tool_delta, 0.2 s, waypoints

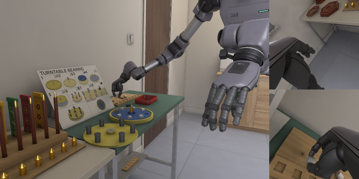R -118 307 1337, 0 100 0, -82 0 57, 5, tips 14 32 124, 22 60 125, 5 44 69, -11 40 61, -27 37 56. L 213 156 451, 0 100 0, 79 0 61, 96, tips 15 12 123, 26 -105 124, 5 -106 125, -16 -106 122, -40 -102 103. Base. Camera 360, 0 19 98, 100 -1 0

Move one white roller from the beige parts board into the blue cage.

R521452499500500470495t502509498i499490496m500500497r500500498l500500498 L499500500 B500500500
